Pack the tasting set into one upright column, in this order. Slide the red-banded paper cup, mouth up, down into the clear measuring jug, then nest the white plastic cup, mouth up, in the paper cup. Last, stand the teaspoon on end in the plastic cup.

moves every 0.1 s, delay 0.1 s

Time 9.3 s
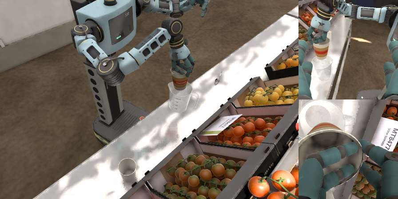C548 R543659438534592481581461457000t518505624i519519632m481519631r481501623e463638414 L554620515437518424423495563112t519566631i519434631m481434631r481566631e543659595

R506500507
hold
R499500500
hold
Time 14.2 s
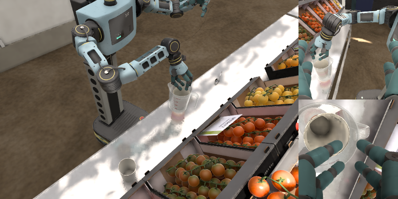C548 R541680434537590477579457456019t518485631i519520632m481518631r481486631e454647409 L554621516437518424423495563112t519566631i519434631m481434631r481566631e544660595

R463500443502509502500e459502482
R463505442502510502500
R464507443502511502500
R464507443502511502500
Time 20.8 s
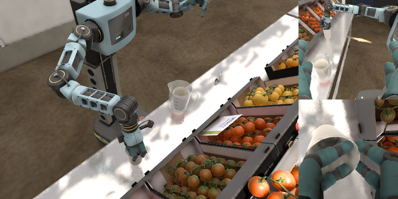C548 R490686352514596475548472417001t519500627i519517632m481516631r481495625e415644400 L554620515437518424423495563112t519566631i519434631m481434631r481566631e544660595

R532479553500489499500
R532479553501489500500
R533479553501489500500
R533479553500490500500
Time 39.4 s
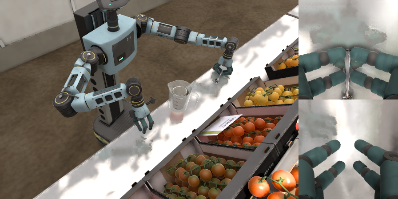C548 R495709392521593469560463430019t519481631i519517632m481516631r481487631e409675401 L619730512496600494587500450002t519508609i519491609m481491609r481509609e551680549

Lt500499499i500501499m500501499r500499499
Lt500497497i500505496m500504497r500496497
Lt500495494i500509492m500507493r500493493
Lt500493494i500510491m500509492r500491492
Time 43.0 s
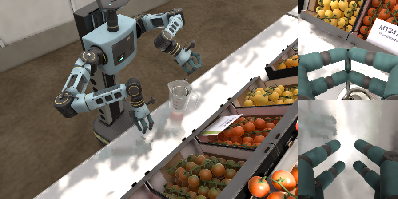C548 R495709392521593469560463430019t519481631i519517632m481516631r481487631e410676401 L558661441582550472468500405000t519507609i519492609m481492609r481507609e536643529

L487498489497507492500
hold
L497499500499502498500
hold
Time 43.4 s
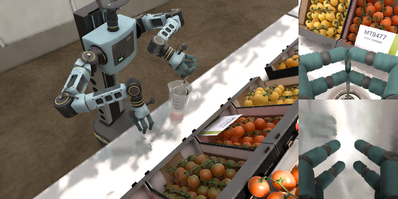C548 R495709392521593469560463430019t519481631i519517632m481516631r481487631e410676401 L553660437584541464460500408000t519507609i519492609m481492609r481507609e535642528

L500499502
hold
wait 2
L501499502
L502499502
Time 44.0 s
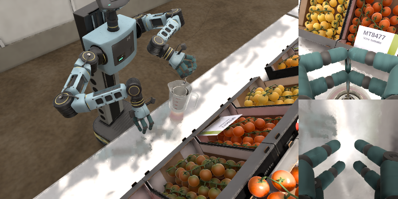C548 R495709392521593469560463430019t519481631i519517632m481516631r481487631e410676401 L554660437584540463460500408000t519507609i519492609m481492609r481507609e535642529

hold
hold
hold
L498511501
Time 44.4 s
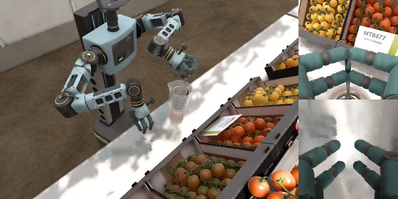C548 R495709392521593469560463430019t519481631i519517632m481516631r481487631e410676401 L554660437584540463460500408000t519507609i519492609m481492609r481507609e535642529

L497525501500499501500
L496538500
L497545500
L498545501
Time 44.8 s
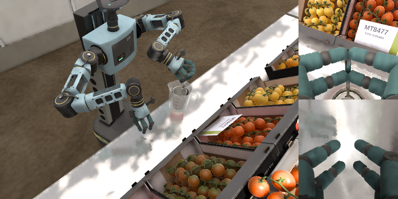C548 R495709392521593469560463430019t519481631i519517632m481516631r481487631e410676401 L553672437584541464461500408000t519507609i519492609m481492609r481507609e536647527

L499541502
L499533502i500511490r500492495
L499526502
L499518501
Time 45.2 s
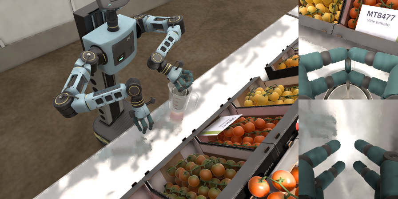C548 R495709392521593469560463430019t519481631i519517632m481516631r481487631e410676401 L553685437584541464461500408000t519508609i519492609m481493609r481507609e538652526

L499513501
L500507501
hold
L500500502
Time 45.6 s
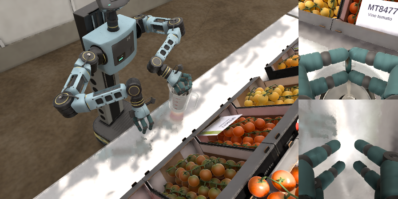C548 R495709392521593469560463430019t519481631i519517632m481516631r481487631e410676401 L553688436584541464461500408000t519508610i519493607m481493608r481508610e538654525

Li500509493m500508494r500491493
hold
Lt500494496i500507496m500506496r500493495
Lt500498499i500502499m500502499r500498499
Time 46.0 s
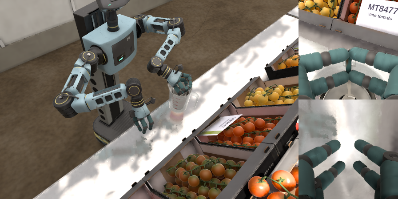C548 R495709392521593469560463430019t519481631i519517632m481516631r481487631e410676401 L553688437584541464461500408000t519508610i519493607m481493608r481508610e538654526

Lt500501500i500499500m500499500r500501500
Lt500504500i500497500m500497500r500504500
Lt500506500i500495500m500494500r500506500
Lt500516500i500484502m500484501r500516500
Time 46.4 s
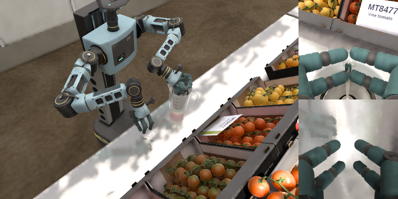C548 R495709392521593469560463430019t519481631i519517632m481516631r481487631e410676401 L553688437584541464461500408005t519511610i519491607m481491608r481511610e538654526

Lt500517503i500482505m500481505r500518503
Lr500514502
Lt500506502i500491503m500491503
hold
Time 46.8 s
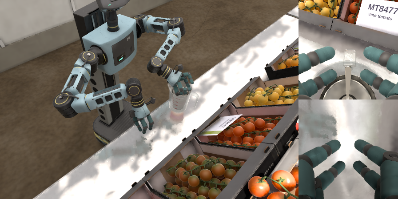C548 R495709392521593469560463430019t519481631i519517632m481516631r481487631e410676401 L553688437584541464461500408038t519528612i519474612m481474612r481527612e538654526

hold
Lm500499500
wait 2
L500498502
L500489502
L499479502
L494468503501500503500
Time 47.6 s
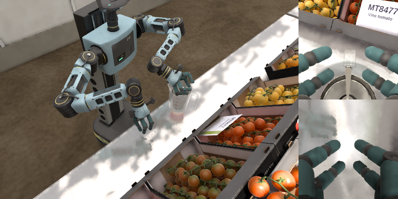C548 R495709392521593469560463430019t519481631i519517632m481516631r481487631e410676401 L553686437584541464461500408040t519528612i519472612m481472612r481528612e538652526

L487463504503500508500
L480465506506500514500
L475472507508500518500
L473478507508500519500
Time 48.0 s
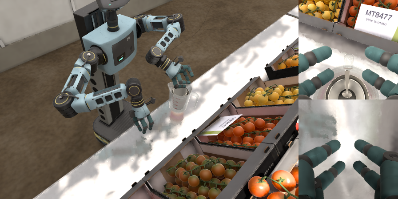C548 R495709392521593469560463430019t519481631i519517632m481516631r481487631e410676401 L548675438579552466461500408040t519528612i519472612m481472612r481528612e536647526

L474482506508500518500
L477486506507500516500
L482489505506500513500
L488493504503500508500
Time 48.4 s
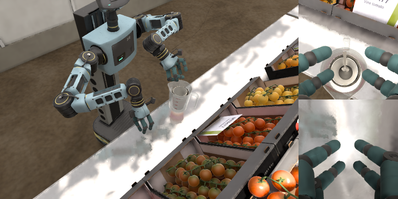C548 R495709392521593469560463430019t519481631i519517632m481516631r481487631e410676401 L539669440565570472461500408040t519528612i519472612m481472612r481528612e533645524

hold
hold
hold
hold
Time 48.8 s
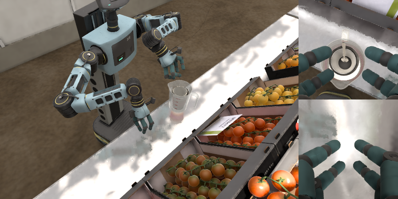C548 R495709392521593469560463430019t519481631i519517632m481516631r481487631e410676401 L537668440562574474461500408040t519528612i519472612m481472612r481528612e532644524

hold
hold
hold
hold
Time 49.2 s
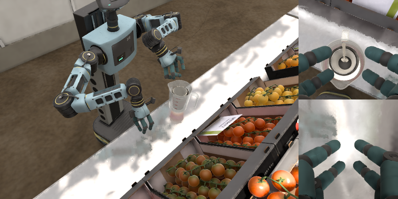C548 R495709392521593469560463430019t519481631i519517632m481516631r481487631e410676401 L537668440562574474461500408040t519528612i519472612m481472612r481528612e532644524

hold
hold
hold
hold
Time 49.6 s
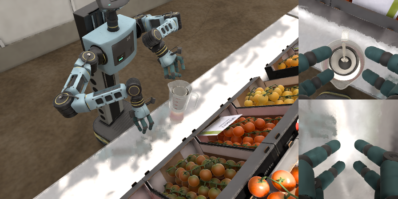C548 R495709392521593469560463430019t519481631i519517632m481516631r481487631e410676401 L537668440562574474461500408040t519528612i519472612m481472612r481528612e532644524

done
